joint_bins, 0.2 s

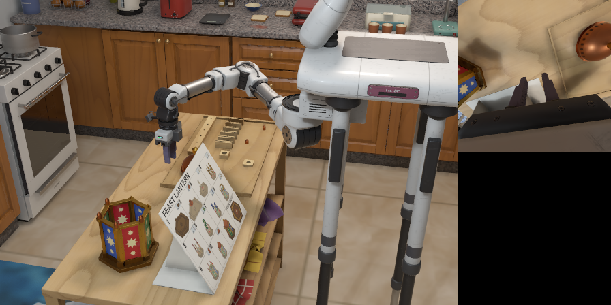R joints 52 101 -83 113 -77 91 70, 686 46 182, 1 1 -100, -15 -99 -1, 30. Torso joints 669. Base. Camera 53 1685 1181, 22 -84 -49, -97 -24 -2

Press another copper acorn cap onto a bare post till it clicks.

154 124 128 141 125 127 115 69 128 128 128 128
